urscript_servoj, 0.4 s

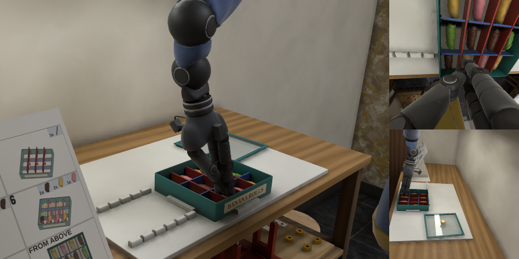R joints 107 8 -124 115 -63 15 -79, 552 6 68, -17 -18 -97, 3 -98 17, 0, tips 0 25 175, 15 25 191, -15 29 192. Torso joints 661. Base. Camera -30 718 533, 63 -69 -34, -72 -69 5
servoj([1.8726, 0.1423, -2.1663, 2.0097, -1.0953, 0.2563, -1.3833])
rq_move(255)
set_thumb([0.000, 0.025, 0.175])
set_index([0.015, 0.025, 0.191])
set_middle([-0.015, 0.029, 0.192])
set_torso([0.661])
set_base([0.000, 0.000, 0.0000])

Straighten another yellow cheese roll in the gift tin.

servoj([1.8645, 0.1419, -2.1708, 2.0070, -1.0925, 0.2475, -1.3854])
set_thumb([0.000, 0.045, 0.162])
set_index([0.015, 0.018, 0.190])
set_middle([-0.015, 0.011, 0.189])
set_base([0.000, 0.000, 0.0001])
